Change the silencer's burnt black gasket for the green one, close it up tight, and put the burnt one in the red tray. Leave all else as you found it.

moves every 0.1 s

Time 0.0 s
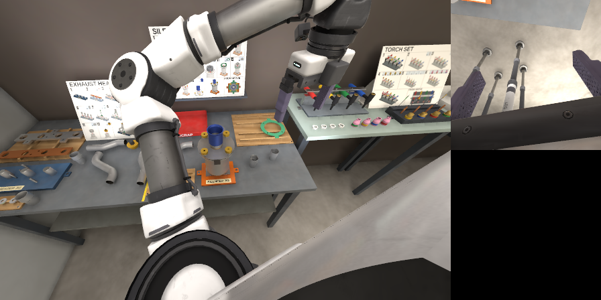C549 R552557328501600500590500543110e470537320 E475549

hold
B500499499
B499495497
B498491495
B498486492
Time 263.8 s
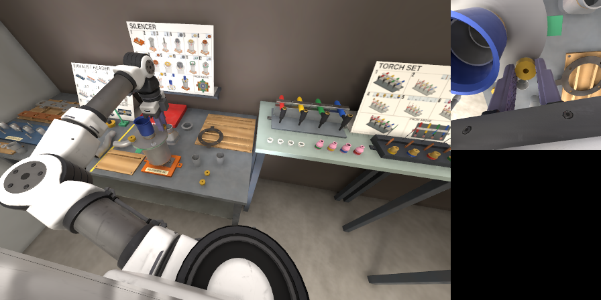C549 R444605372500600500507500600024e430565284 E511549

hold
R500500500500501500500
R500499500500498500500
R501495501500488500500e503485499
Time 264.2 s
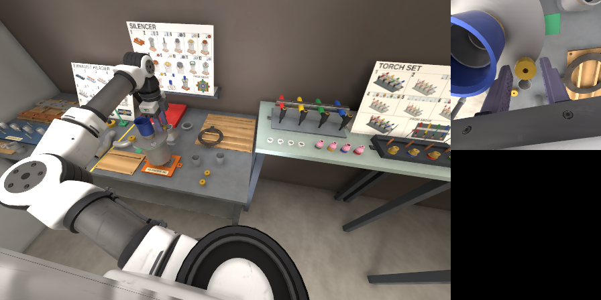C549 R444604372500600500507500600035e430565284 E511549

R502492502500475500500e504480498
R503492502500459500500e504484500
R503495502500447500500e504487501
R502497501500441500500e503489500
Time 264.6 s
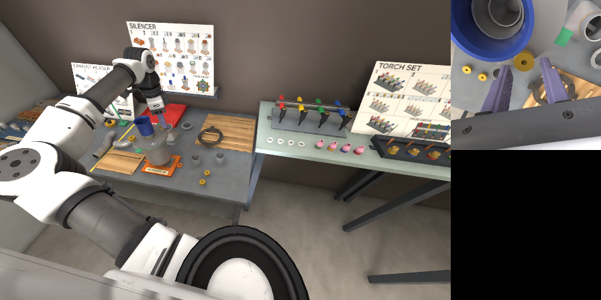C549 R446601373500600500446500584035e432557284 E511549

R501498501501440500500
R500500500501440500500
R499501500500440500500
R500500500500440500500e501496499
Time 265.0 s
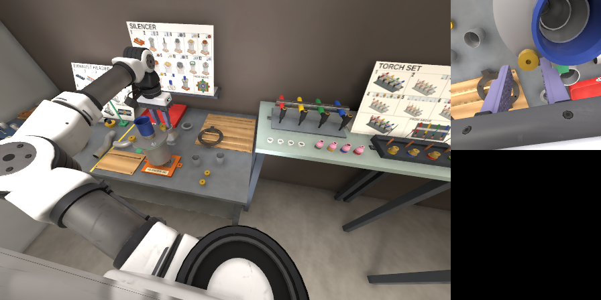C549 R446601373500600500401500512035e432554284 E511549

R500500500500440500500
R500500500500440500500
R500500500500440501500
R500500500501440501500
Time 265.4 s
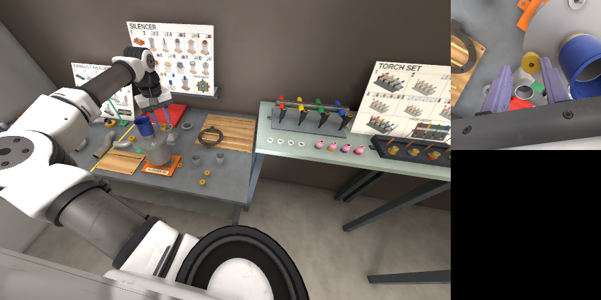C549 R446602373500600500427500431035e433551284 E511549

R500500499501440500500
R500500499500440500500e502494499
R500500500500440500500e502497501
R500500501500441500500e499505501
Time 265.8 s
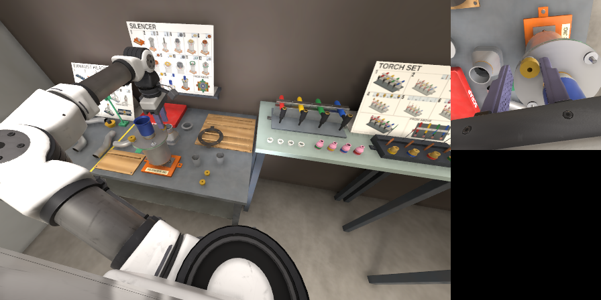C549 R446601373500600500506500400035e434547283 E511549

R499500500500441500500
R498502499500440500500e501496499
R497504498500442501500
R497508497500452501500
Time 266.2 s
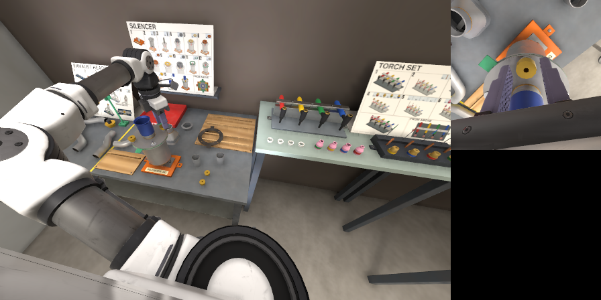C549 R445603372500600500579500438035e435546282 E511549

R497509498500465500465
R498506499500481500500
hold
hold
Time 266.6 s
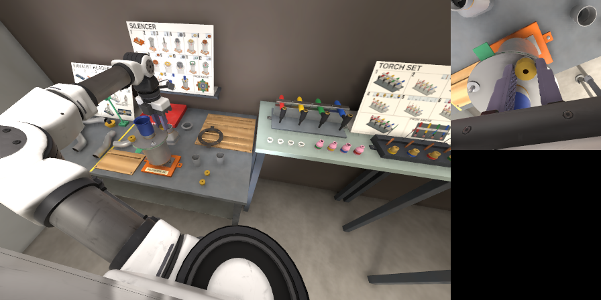C549 R444605372500600500591500459025e435545282 E511549

R500500500
hold
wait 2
R500500500500512500500
R500500500500526500500
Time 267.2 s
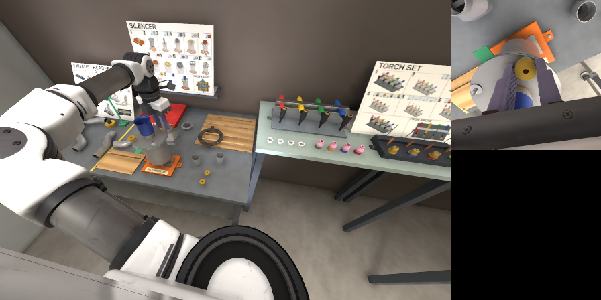C549 R444605372500600500585500448024e435545282 E511549

R501500500500542500500
R501500500500553499500
R501500500500558499500
R501500500500560499500
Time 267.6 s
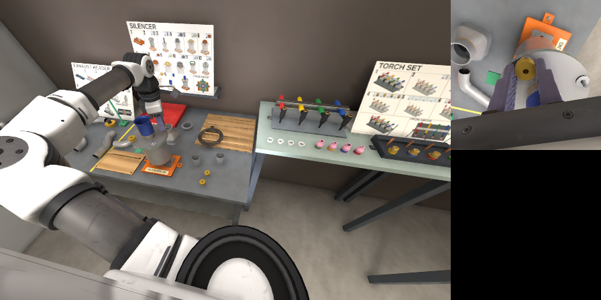C549 R444605372500600500526500403024e433549282 E511549

R501500500499560500500
R501500500499560500500
R501500500499560499500
R501500500499560499500e496515501
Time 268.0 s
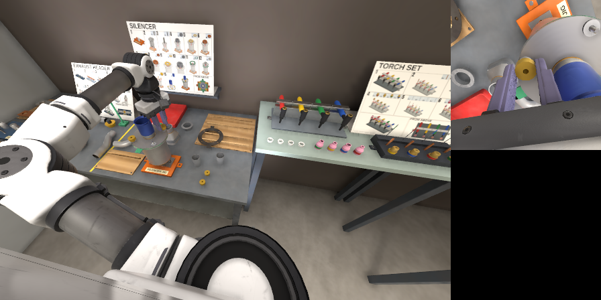C549 R444605372500600500451500413024e432554282 E511549

R501500500499560500500
R501500499499560500500
R501500499499560500500
R501500499499560500500
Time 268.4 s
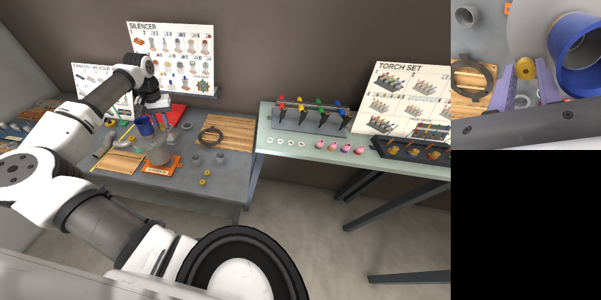C549 R444605372500600501400500492024e430559283 E511549

R501500499499560500500
R500500500499560500500
R500500500499560500500
R500500500499560500500
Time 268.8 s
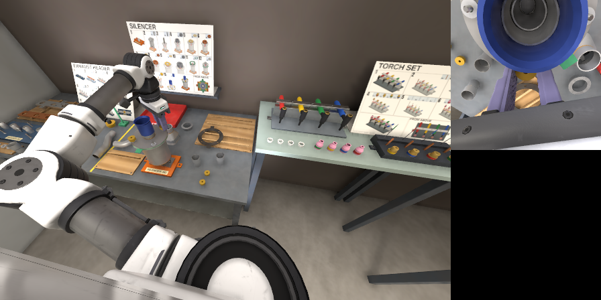C549 R444605372500600500430500572024e430562284 E511549

R500500500499560500500
R500500500499558500500
R500500500499548500500
R500500500499535499510
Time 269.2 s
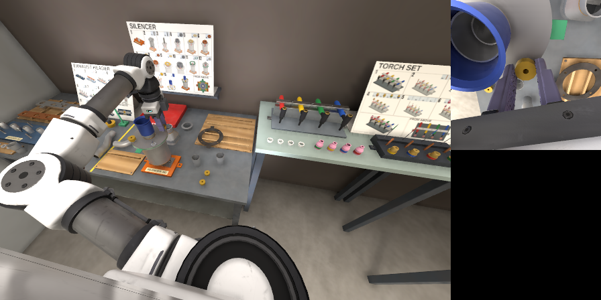C549 R444605372499600500499500600024e430564284 E511549

R500500500500519499500
hold
hold
R500499500499498500500
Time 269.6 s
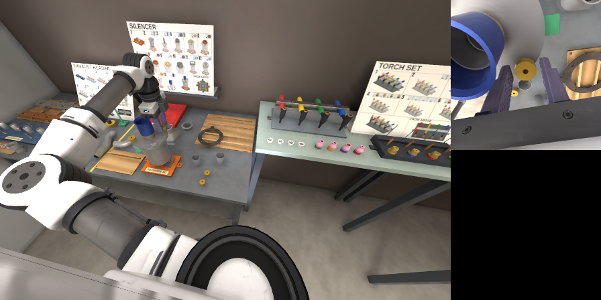C549 R444605372500600501510499600034e430564284 E511549

R501495501499488500500e503490501
R502491502500475500500e504482500
R503491502500459501500e505480500
R503495502500447501500
